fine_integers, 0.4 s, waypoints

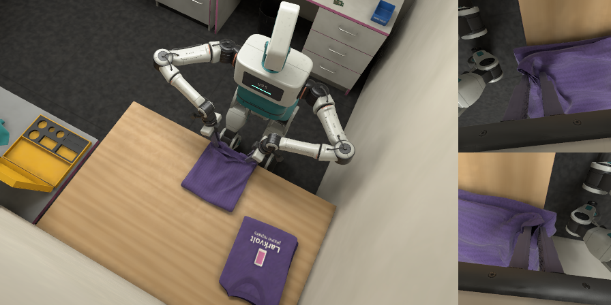R 375 -95 833, 6 31 -95, -100 -1 -7, 14. L 369 86 833, 7 -31 -95, 100 1 7, 20. Base. Camera 1094 217 2456, -39 -13 -91, -47 88 8
37534,-9474,83350,-20416,20039,2550,1375,36889,8593,83346,20282,20184,-2484,1953,0,0,0

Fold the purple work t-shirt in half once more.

33738,-9573,83494,-20487,20160,2693,1973,33234,8619,83584,20304,20262,-2705,1953,-1,1,0
